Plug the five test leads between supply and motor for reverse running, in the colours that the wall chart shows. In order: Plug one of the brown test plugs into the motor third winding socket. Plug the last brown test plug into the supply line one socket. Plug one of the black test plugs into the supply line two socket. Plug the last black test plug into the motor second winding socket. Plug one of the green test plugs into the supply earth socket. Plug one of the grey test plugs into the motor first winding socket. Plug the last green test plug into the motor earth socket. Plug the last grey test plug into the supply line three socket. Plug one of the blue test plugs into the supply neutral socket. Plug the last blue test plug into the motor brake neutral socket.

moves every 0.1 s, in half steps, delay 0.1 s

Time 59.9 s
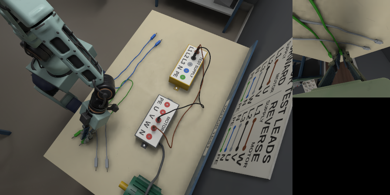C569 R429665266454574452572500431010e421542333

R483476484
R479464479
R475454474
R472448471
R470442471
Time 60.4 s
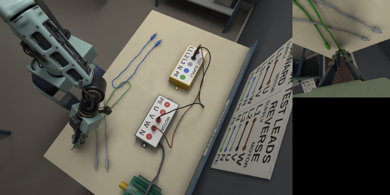C569 R423656261454575452572500431010e415539335

R475440474
R481440479
R490444486498502499500
R511452503493502492500
R534464521488504483500
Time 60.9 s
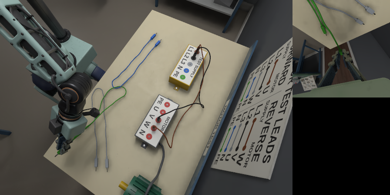C569 R420639256456575451571496430010e402535342

R560478540482506474500
R581488555477508465500
R592494564475508459500
R598496569478510454500
R600498570482510453500
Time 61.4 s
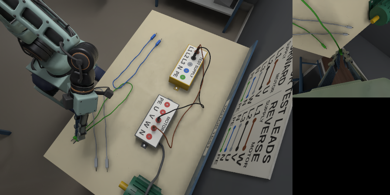C569 R438636269474574438561463430010e395534349

R602498567485512450500
R597498567489512449500
R600496570493512448500
R601496570497514449500
R598498569501514449500
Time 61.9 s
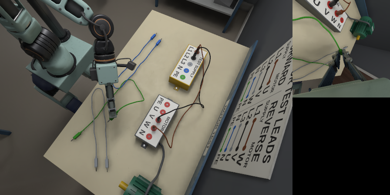C569 R468635290504572431524432431010e395533352

R598498569505512448500
R598496569510512449500
R600496570512512448500
R600496570514512450500
R596496569521512452500
